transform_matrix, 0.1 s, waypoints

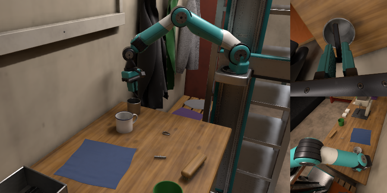R 498 -565 145, 3 13 -99, 97 -25 0, 15. Camera 1586 52 671, -81 -41 -42, -45 89 2
matrix: 0.246 0.969 0.031 0.498 0.960 -0.247 0.132 -0.565 0.136 -0.003 -0.991 0.145; gripper: 0.015

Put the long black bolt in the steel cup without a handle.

matrix: 0.253 0.967 0.033 0.498 0.958 -0.255 0.133 -0.565 0.137 -0.002 -0.991 0.144; gripper: 0.000
